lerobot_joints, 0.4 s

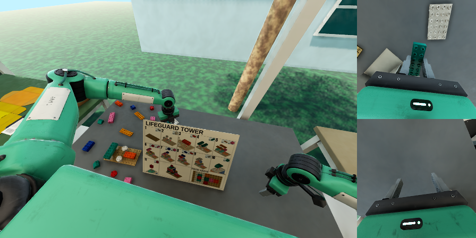R joints 51 75 -78 135 64 -79 4, 361 -325 79, 0 -1 -100, -84 54 -1, 80. L joints 90 40 -110 103 85 -70 -75, 566 194 95, 0 0 -100, 66 -75 0, 30. Torso joints 621. Base. Head 15 48. Camera 130 20 670, 65 17 -74, 26 -97 0
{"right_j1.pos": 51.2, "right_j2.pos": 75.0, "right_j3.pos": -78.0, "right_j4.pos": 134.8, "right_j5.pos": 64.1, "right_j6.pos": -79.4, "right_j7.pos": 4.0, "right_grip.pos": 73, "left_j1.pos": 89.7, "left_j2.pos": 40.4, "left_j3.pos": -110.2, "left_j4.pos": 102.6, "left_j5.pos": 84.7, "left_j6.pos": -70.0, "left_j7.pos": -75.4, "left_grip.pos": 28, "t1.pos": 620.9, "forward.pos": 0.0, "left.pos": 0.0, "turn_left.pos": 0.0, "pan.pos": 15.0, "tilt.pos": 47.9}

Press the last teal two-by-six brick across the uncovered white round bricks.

{"right_j1.pos": 51.3, "right_j2.pos": 75.0, "right_j3.pos": -78.0, "right_j4.pos": 134.9, "right_j5.pos": 64.3, "right_j6.pos": -79.5, "right_j7.pos": 4.0, "right_grip.pos": 73, "left_j1.pos": 90.4, "left_j2.pos": 43.5, "left_j3.pos": -111.5, "left_j4.pos": 104.5, "left_j5.pos": 84.4, "left_j6.pos": -69.2, "left_j7.pos": -82.8, "left_grip.pos": 0, "t1.pos": 619.9, "forward.pos": 0.0, "left.pos": -0.1, "turn_left.pos": 0.0, "pan.pos": 14.8, "tilt.pos": 47.9}
